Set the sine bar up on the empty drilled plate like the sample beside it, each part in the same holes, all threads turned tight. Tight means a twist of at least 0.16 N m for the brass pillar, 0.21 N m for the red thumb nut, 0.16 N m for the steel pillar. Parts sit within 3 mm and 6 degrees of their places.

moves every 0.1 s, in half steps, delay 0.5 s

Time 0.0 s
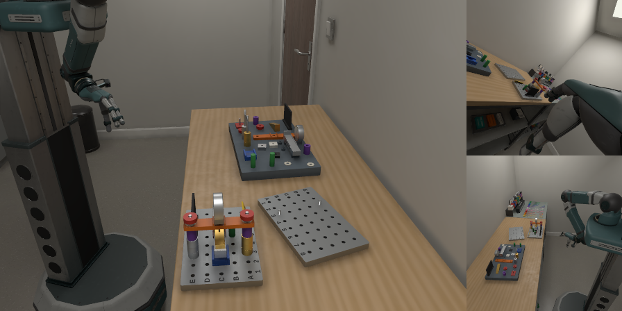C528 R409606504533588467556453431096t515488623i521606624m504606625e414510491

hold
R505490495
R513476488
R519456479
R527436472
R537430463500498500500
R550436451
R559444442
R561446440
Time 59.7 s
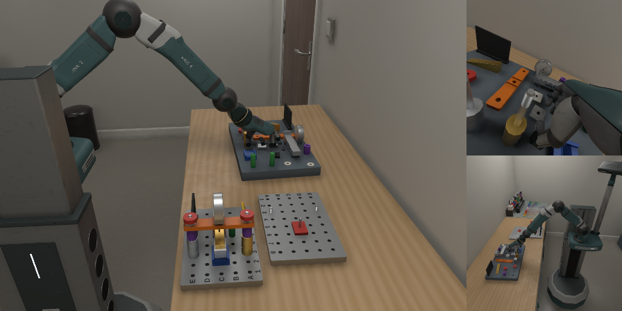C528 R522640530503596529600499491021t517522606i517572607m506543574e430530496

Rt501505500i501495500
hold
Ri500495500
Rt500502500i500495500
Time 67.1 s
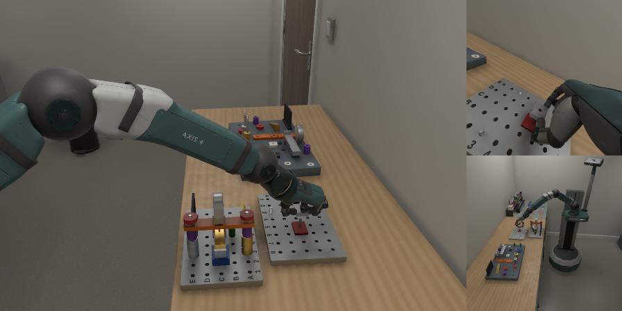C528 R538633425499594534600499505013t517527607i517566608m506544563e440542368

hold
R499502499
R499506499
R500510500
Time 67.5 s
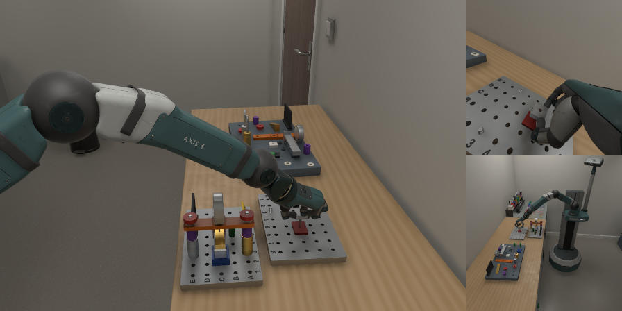C528 R538635425500594534600499505013t517527607i517566608m506544563e441543369

R499512501
R499510501
R500510500
R500510500
R500510500
R500510500
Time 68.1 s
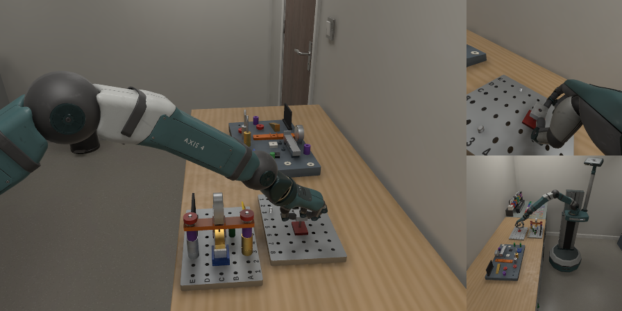C528 R538636425499594534600499505013t517527607i517566608m506544563e441543369

R500512500
R500512500
R500510500
R499510499
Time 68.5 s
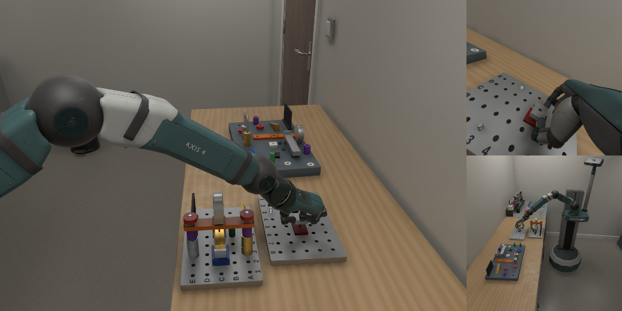C528 R538639425499594534600499505013t517527607i517566608m506544563e442545369

R499510499
R500508500
hold
hold
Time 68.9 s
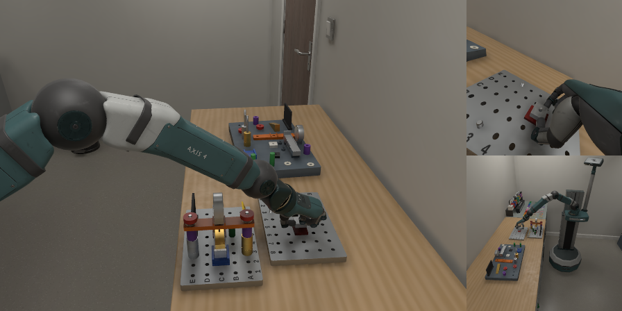C528 R538641425499594534600499505013t517527607i517566608m506544563e442546369

Rt500502499i501496499
Rt500500501i500499500
Rt500498500i500502500
Rt499495501i499504500
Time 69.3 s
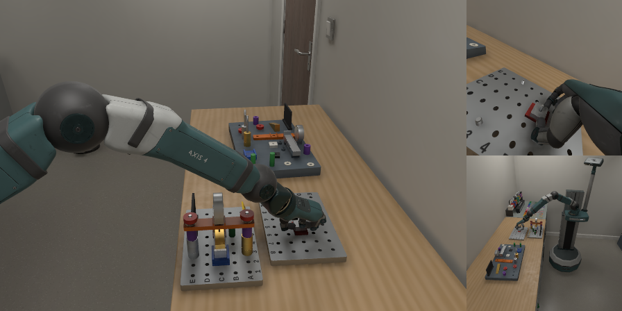C528 R538643425500594534600499505013t517527607i517566608m506544563e443547370

Rt499494500i499506500m500499503
Rt499496499i499505499m500499506
Rt500499499m500500506
Rm500500506
R500496500m500500506
R500488500i500499500
R500482500
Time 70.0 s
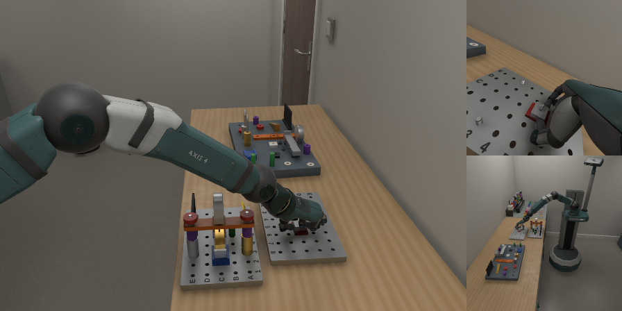C528 R537643425499594534600499505020t517522607i517570608m506544563e443547370

R500480500
R500480500
R500480500
R500482500
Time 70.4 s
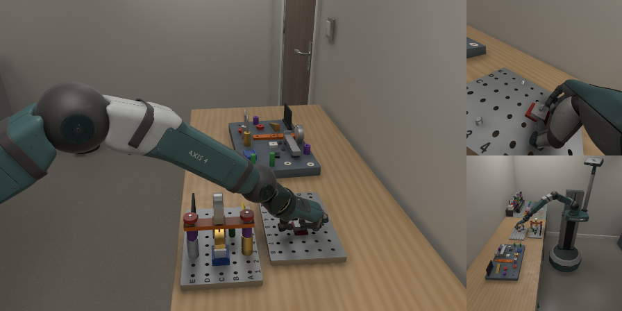C528 R538643425500594534600499505022t517521606i517573607m506543572e443547370

R499482501
R499486501
hold
hold
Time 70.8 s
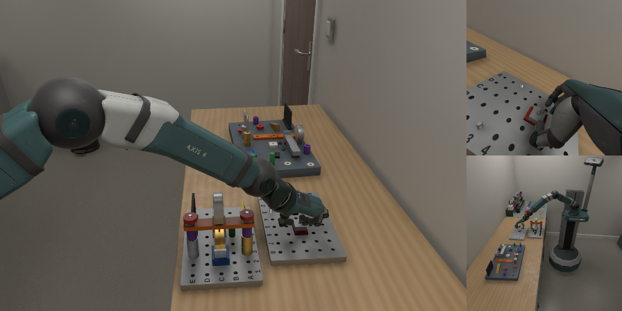C528 R538639425500594534600499505021t517521606i517572607m506543574e442545369

hold
Rt500500501i499501502
Rt501496509i498508511
Rt501484516i498520517
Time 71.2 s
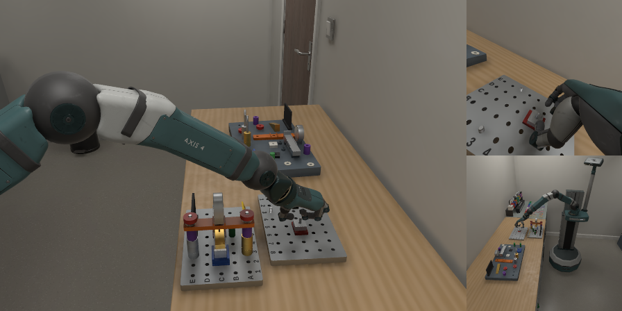C528 R537636425500594534600499505021t517521606i517572607m506544574e441543369

Rt499473515i499526513
Rt500474508i501520505
Rt499482501
Rt499492499i501506499
Rt498497499
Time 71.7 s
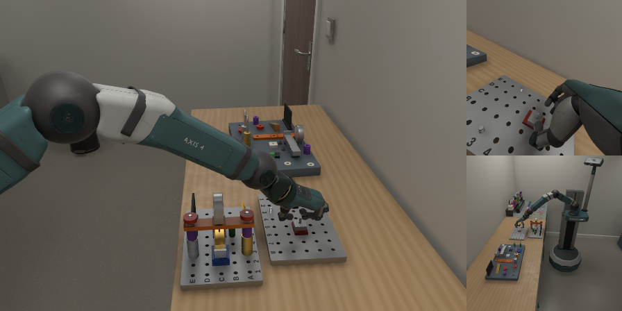C528 R537636425499594534600499505027t517519612i515578616m506544574e441543369

hold
hold
R499496493t500511501i500489501
R498492483496498498500i500488502
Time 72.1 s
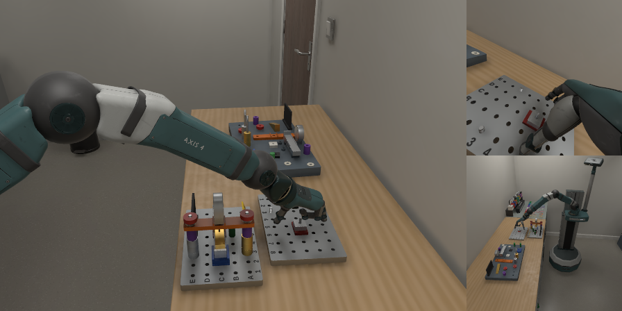C528 R537636425499594534600499505071t516488623i515605624m506544574e441543369

R497488473492494500500t500514501i500487501
R496482466489492499500t500512500i500487500
R495478459487490498500t500512500i500489500
R494476452486488496500t500512500i500489500
R494476449485488495500t500511500i500488500
R494476449483488496500t500510500i500488500
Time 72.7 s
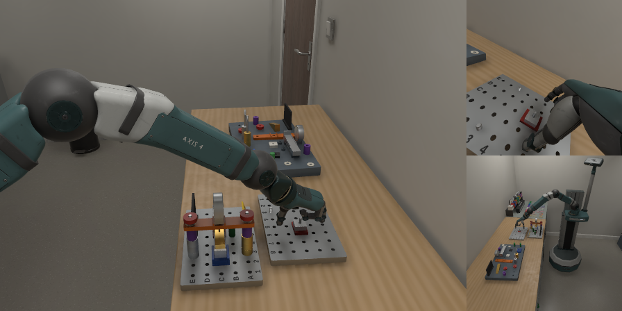C528 R537635423500595532600498506056t516498624i516595625m506544574e441542368

R493476447485488498500t500509500i500488500
R493474450483488496500t500509500i500494500
R493476450485488495500t500502500i500498500
R493478450485488495500t500503499i500494499m500500499
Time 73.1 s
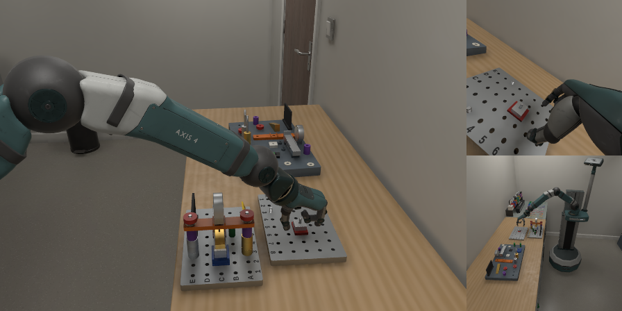C528 R536630414500597523599497514034t515513625i516580626m506544574e439537364

R495480456488490495500t500504500i500498500m500500501
R496482463489492497500t500503499i500497499m500500501
R497488473492494497500t500503500i500501500
R497492481494496500500i500497499m500500499
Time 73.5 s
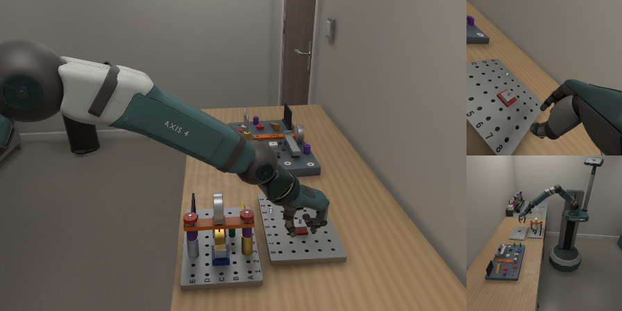C528 R535625402501599511597496523017t515524625i516568626m506543574e436531359

R499496490497498500500t500505499i500494499m500500497
Rt500501500i500499500m499500500
Rt499499501i499503501m500500501
hold
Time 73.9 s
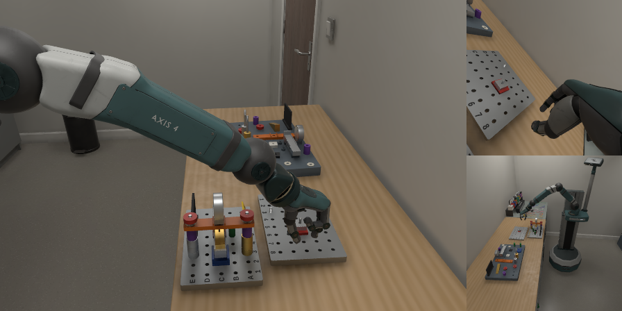C528 R534621394504600503595495530012t515527624i516565625m506543574e433527356

Rt500499500
Ri500501500 B504500500
B512500500
B523500500
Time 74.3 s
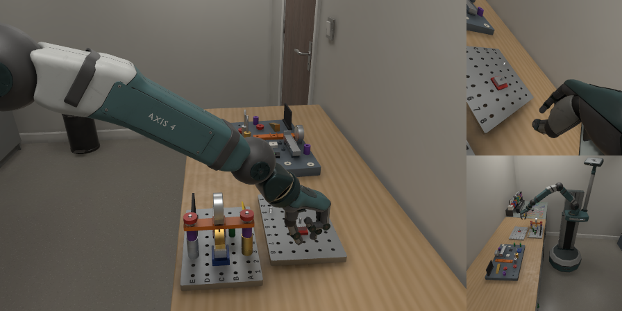C528 R534621392505600501595495532008t516530624i516562625m506543573e432526355

R498500504 B532500500
B540500500
B548500500
B555500501
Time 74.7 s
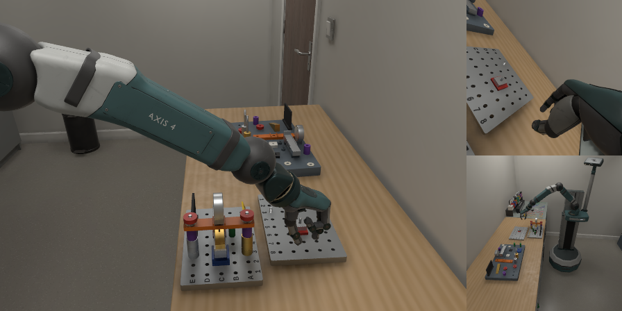C528 R534620392505600501595495531011t515528624i515565625m507543574e432526355

B560500501
B565500500
B568500500
B570500500
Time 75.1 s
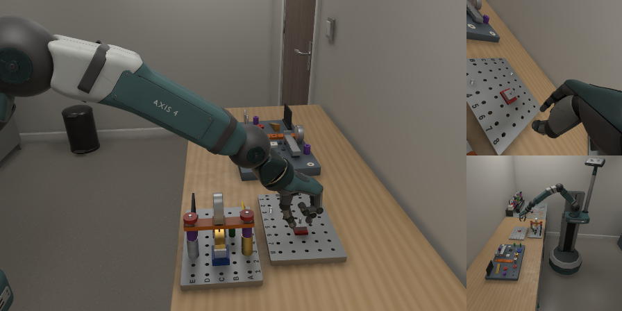C528 R533620407505600501595495531011t515528624i515565625m507543574e431526367

B572500500
B571500500
B570500500
B566500501
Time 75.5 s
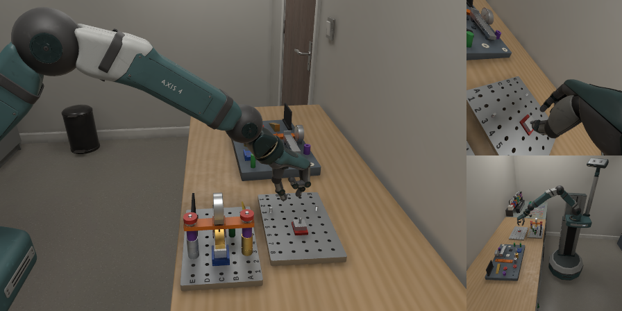C528 R531620433505600501595495532011t515528624i515565625m507543574e430526392

B562500501
B557500500
B550500500
B543500500
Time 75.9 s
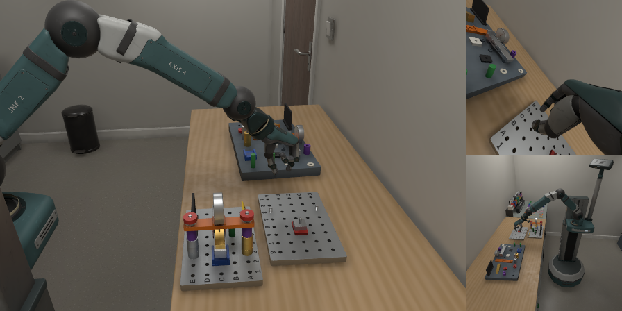C528 R530620464505600501595495532011t515528624i515565625m507543574e428526422

B534500500
B526500500
B517500500
hold
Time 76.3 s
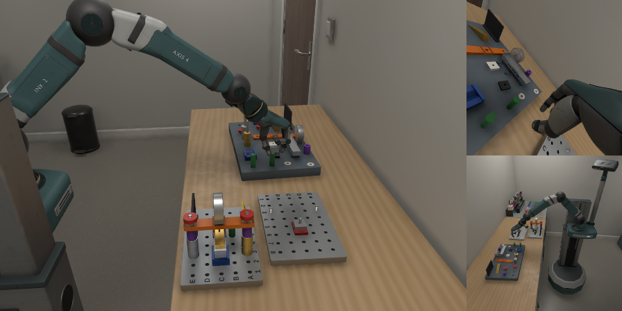C528 R528620489505600501595495532011t515528624i515565625m507543574e427526449

hold
hold
hold
hold
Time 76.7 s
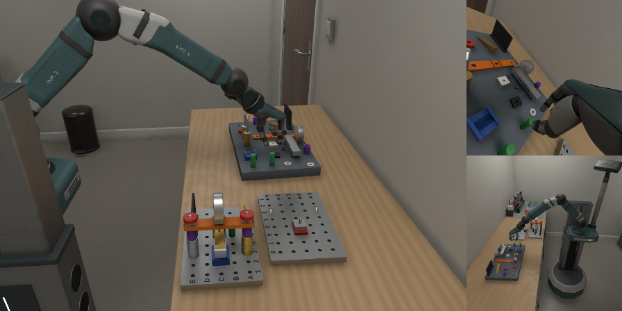C528 R527621503505600501595495532011t515528624i515565625m507543574e426526464

hold
hold
R500490494
R502486490500502500500
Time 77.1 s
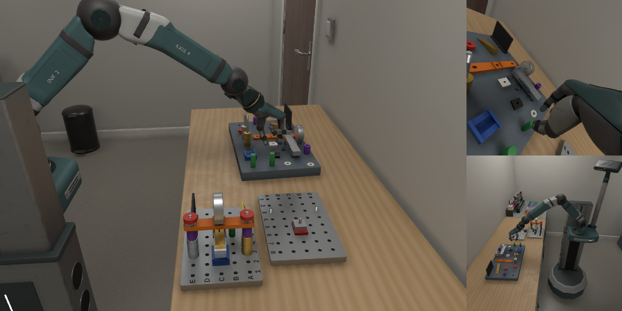C528 R527620503505600501595495532011t515528624i515565625m507543574e426526466

R502498487
R503516492500502500500
R502528496
R500530497
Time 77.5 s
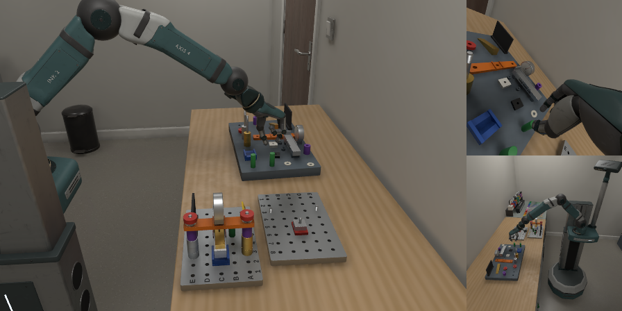C528 R527620504505600501595495532011t515528624i515565625m507543574e426526466

R499522499
R500514500
hold
R500502500
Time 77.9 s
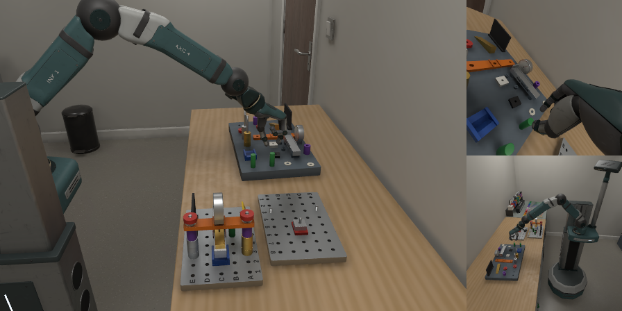C528 R528621502505600501595495530011t515528624i515565625m507543574e426526465

hold
hold
R500508500
R500514500
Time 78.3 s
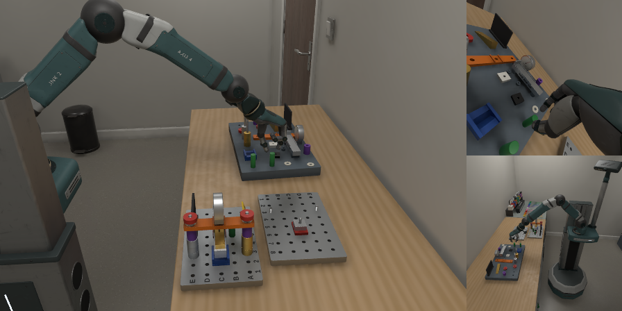C528 R528625501505600501595495530011t515528624i515565625m507543574e428527466

R500518500
R500520500
R500518500
R500516500
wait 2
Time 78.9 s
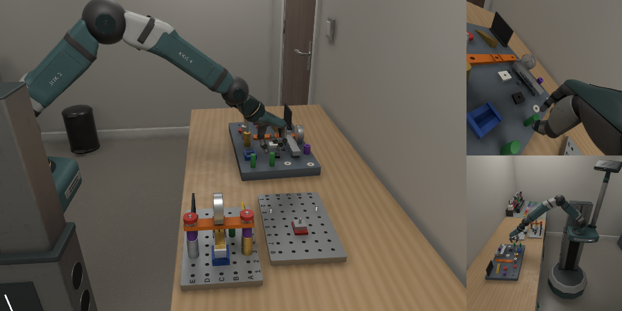C528 R528627501505600501595495530011t515528624i515565625m507543574e428528466

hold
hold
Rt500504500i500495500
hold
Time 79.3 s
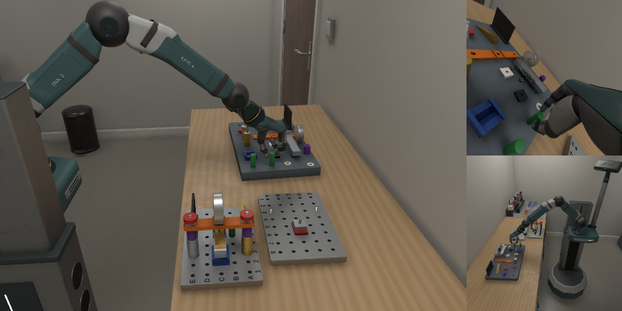C528 R528631501505600501595495530011t515528624i515565625m507543574e430530466

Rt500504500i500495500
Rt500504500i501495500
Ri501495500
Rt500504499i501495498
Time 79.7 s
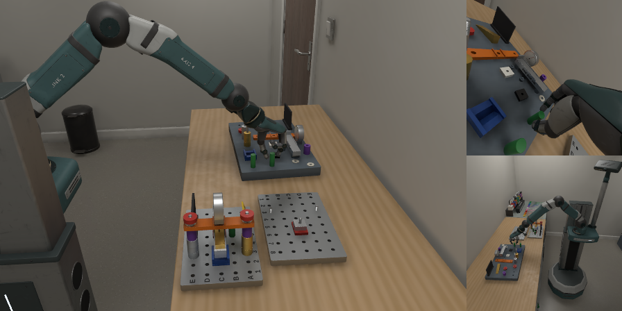C528 R528631501505600501595495530011t515528624i515565625m507543574e430530466

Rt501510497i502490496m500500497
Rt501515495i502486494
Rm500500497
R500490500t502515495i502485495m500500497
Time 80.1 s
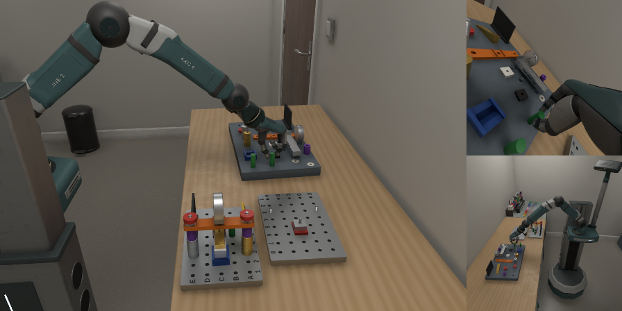C528 R528631501505600501595495530005t515532624i516560626m507543574e430530466

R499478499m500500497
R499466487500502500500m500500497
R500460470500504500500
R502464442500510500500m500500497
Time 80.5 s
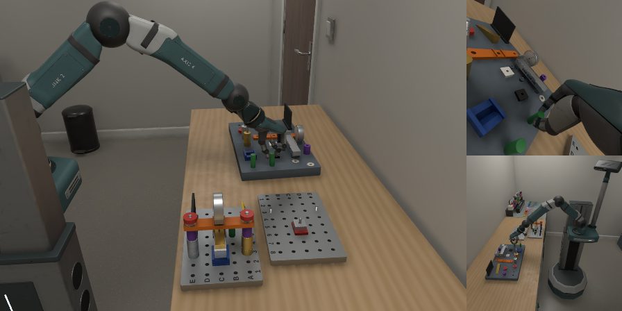C528 R528631501505600501595495530003t515533624i516558625m507544572e430530466

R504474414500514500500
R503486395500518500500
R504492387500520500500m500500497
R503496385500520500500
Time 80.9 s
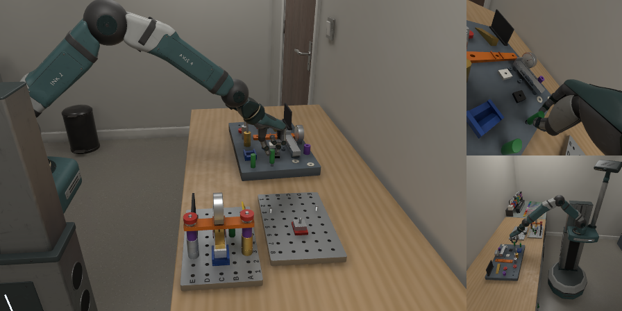C528 R528627500505600501595495530003t515533624i516558625m507544568e428528466

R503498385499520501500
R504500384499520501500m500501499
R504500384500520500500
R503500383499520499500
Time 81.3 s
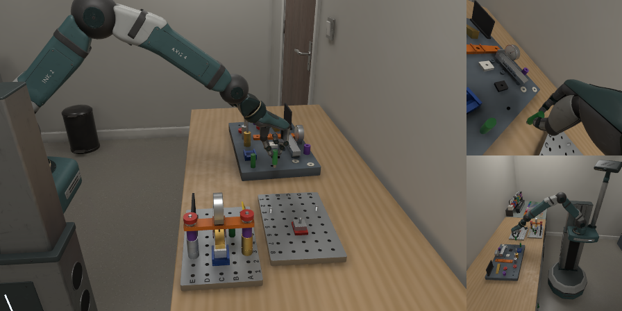C528 R528621484505600501598495521003t515533624i516558625m507544566e425523459

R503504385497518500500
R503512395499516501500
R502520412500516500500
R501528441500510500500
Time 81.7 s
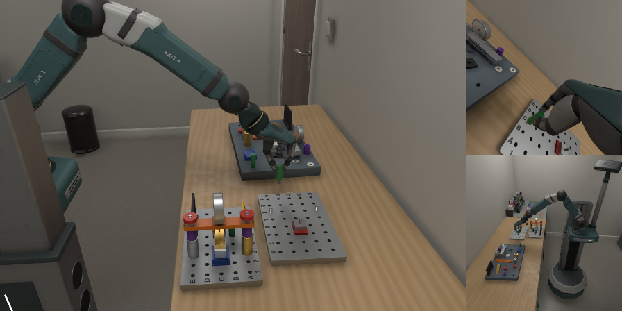C528 R529621461505600500600495506003t515533624i516558625m507544563e424522451

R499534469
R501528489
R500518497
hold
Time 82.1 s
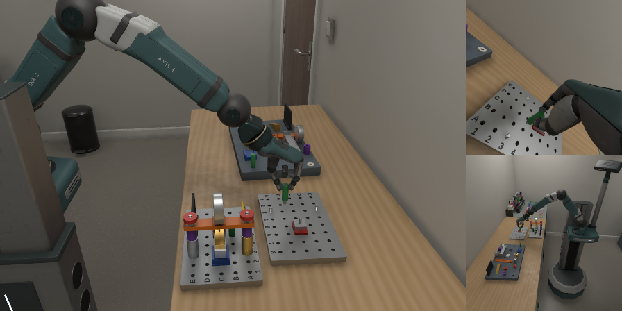C528 R530622438505600499600495493003t515533624i516558625m507545563e425522443

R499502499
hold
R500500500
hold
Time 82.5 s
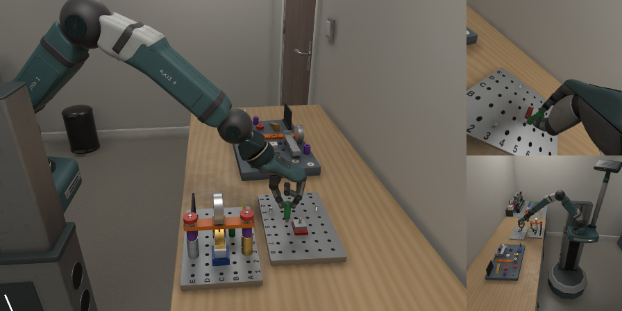C528 R530628430504600499599496488003t515533624i516558625m507545563e428525440

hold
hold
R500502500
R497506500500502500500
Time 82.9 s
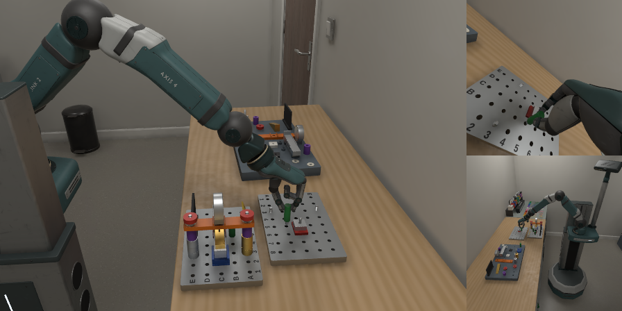C528 R530629430505600499599495488003t515533624i516558625m507545563e428526440

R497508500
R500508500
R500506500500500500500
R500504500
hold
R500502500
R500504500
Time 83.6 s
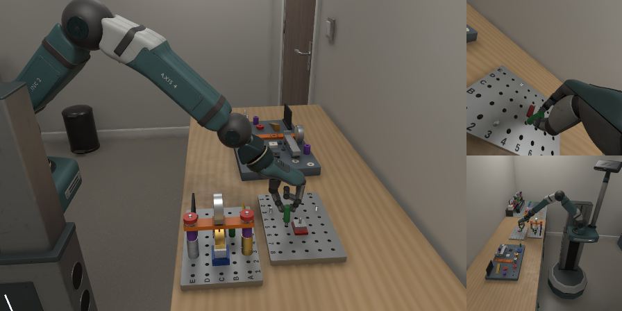C528 R530630430505600499599495488003t515533624i516558625m507545563e429526440

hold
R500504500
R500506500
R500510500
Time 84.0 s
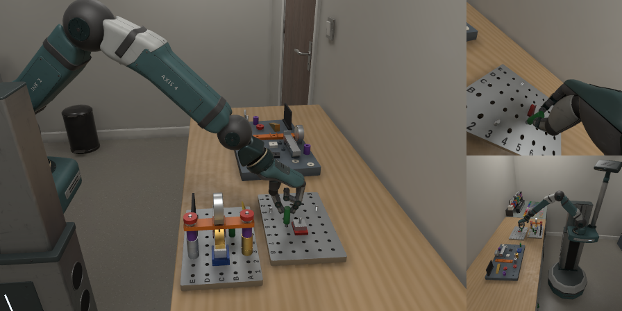C528 R530631430505600499599495488003t515533624i516558625m507545563e429526439

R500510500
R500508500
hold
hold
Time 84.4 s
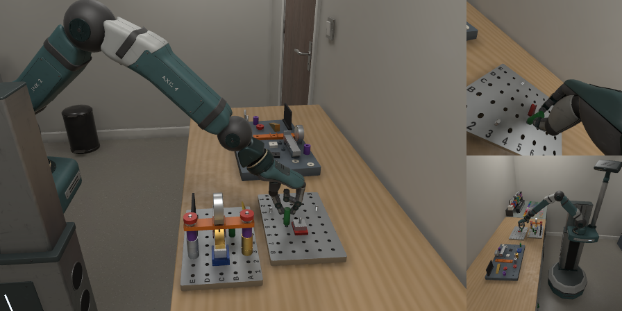C528 R530632430505600499599495488003t515533624i516558625m507545563e429527439

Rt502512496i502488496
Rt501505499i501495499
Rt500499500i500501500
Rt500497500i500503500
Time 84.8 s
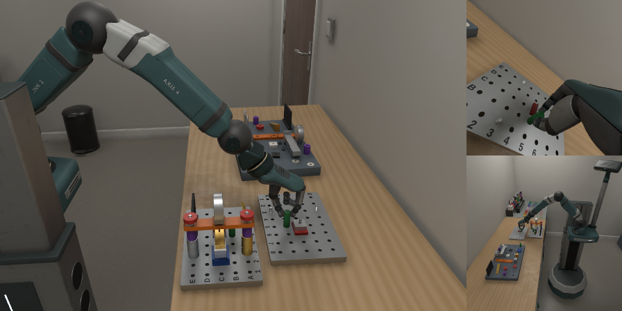C528 R530634430505600499599495488003t515533624i516558625m507545563e430528439

Rt500495500i499504500
Ri499504500
Rt500498500i500504500m500500502
Rm500499505
Rm500497506
Rm499499506
hold
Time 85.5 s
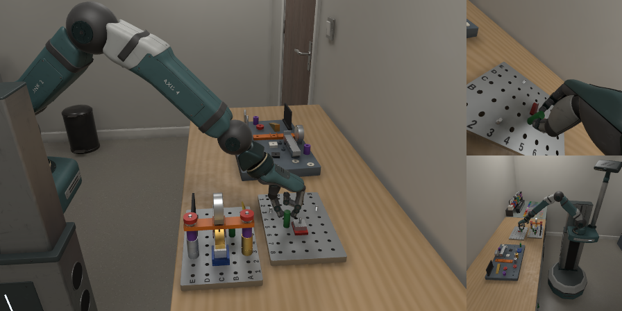C528 R530634430505600499599495488008t515530624i516562626m507545563e430528439

R499490501m500501504
R500478503m500500502
R499466514m500500502
R501460528503498500500m500500502
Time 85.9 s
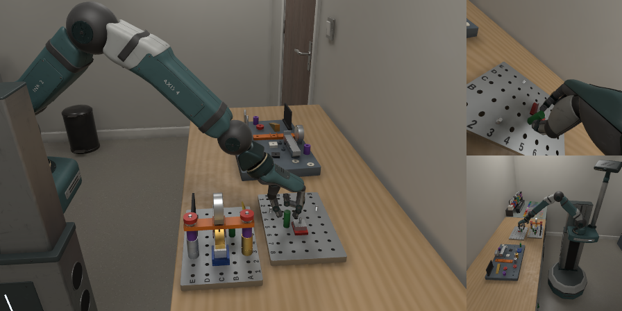C528 R530634430505600499599495488011t515528624i516566626m507543567e430528439

R499468557506498500500
R502478584507496499500
R501488601510494499500
R501494606510494499500
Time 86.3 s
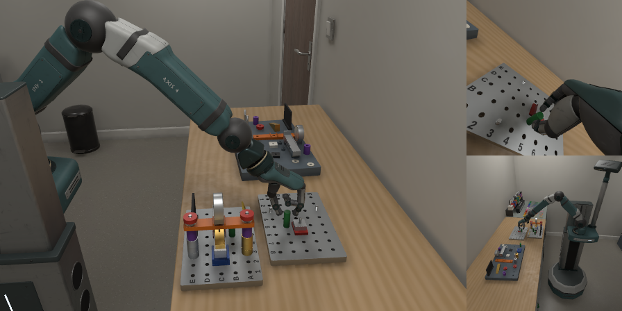C528 R530632430505600499599495488012t515528624i516566626m506543572e429527439

R501498609510494499500
R501500609511494501500
R502500611511494501500
R501500609511494498500
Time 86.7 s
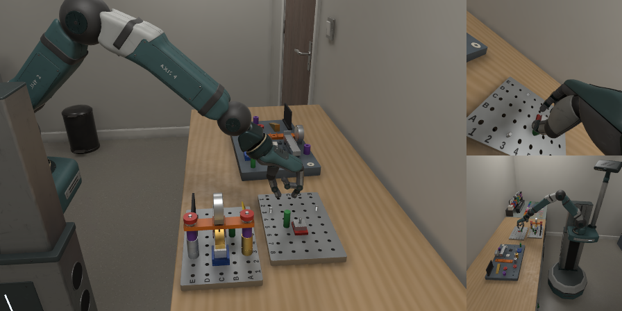C528 R530626441505600503599495490012t515528624i516566626m506543574e427524444

R499500610511494498500
R500502612511494501500
R502500613511494501500
R502500613511494501500
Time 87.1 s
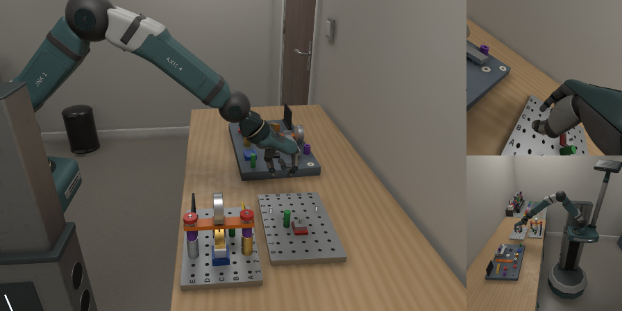C528 R530625464505599510600496494012t515528624i516566626m506543574e427524451

R499500613513496499500
R499500613513496499500
R500504612511494501500
R500506612511494501500
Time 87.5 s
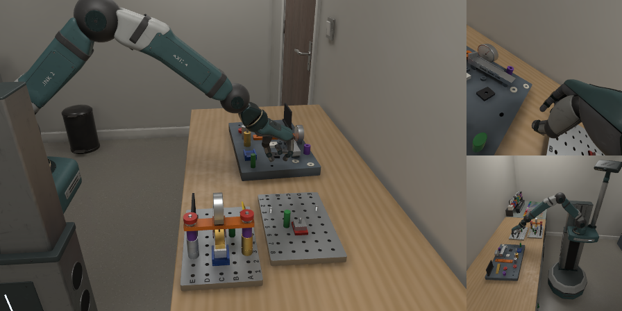C528 R530625487505598518600496497012t515528624i516566626m506543574e428526459

R500514602510496499500
R501520585510496499500
R501530555
R500536527
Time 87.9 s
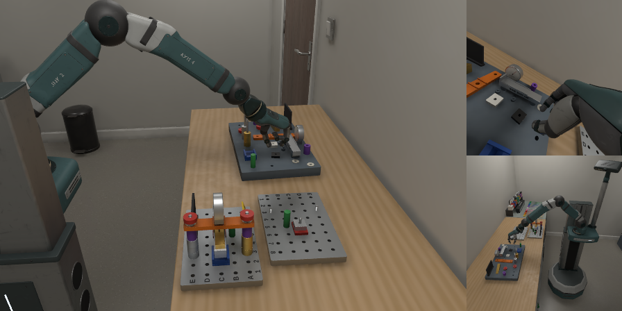C528 R531625510503596527600496501012t515528624i516566626m506543574e429530468

R499528508
R497514503
R499506501
hold
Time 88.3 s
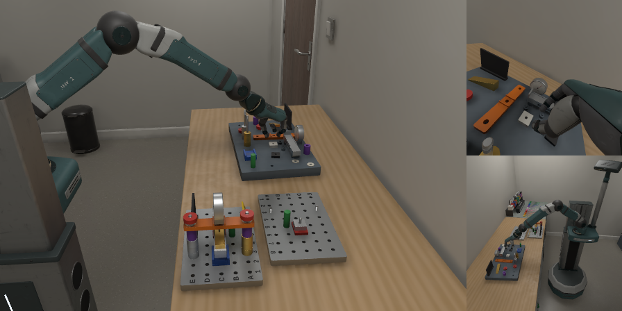C528 R531628531502594533600496504012t515528624i516566626m506543574e432537477

hold
hold
Rt500495500i500505499
Rt500487500i500512499
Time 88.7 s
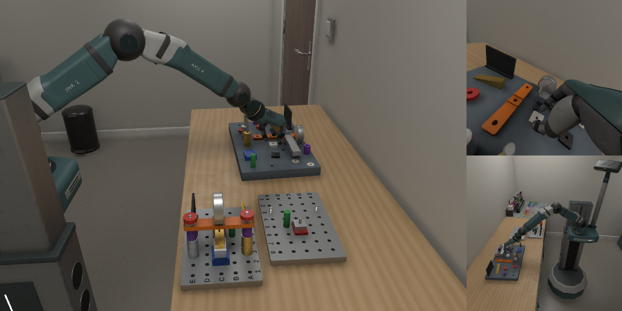C528 R531633535502594534600496505012t515528624i516566626m506543574e434540479

Ri499512500
hold
hold
Rt500499500
hold
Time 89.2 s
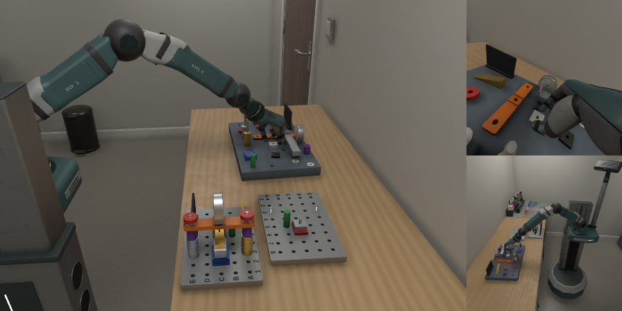C528 R531634535502594534600496505013t515527624i516567625m506543574e434541479

R499508499
R496516498500502503500
R497520500
R499518501
